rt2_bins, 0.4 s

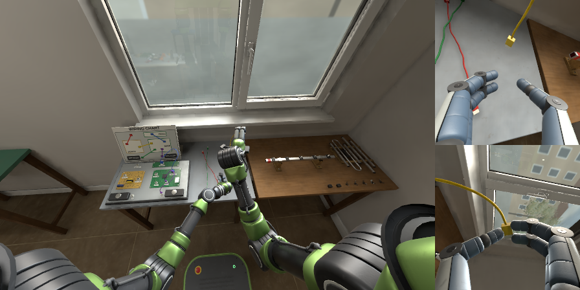R 627 -169 1179, 94 -34 0, 9 24 97, 9, tips 0 -14 129, 12 13 130, -12 13 130. L 558 -107 839, 72 -30 -63, -13 -94 31, 31, tips 0 24 145, 12 -24 147, -12 -23 146. Base. Camera 112 -6 1668, 67 -5 -74, -7 -100 0

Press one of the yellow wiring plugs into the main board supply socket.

0 128 128 128 128 128 128 255 128 128 128 128 128 128 128 128 128 143 124 132 139 152 132 192 128 128 128 128 128 128 128 128 128 128 128 128
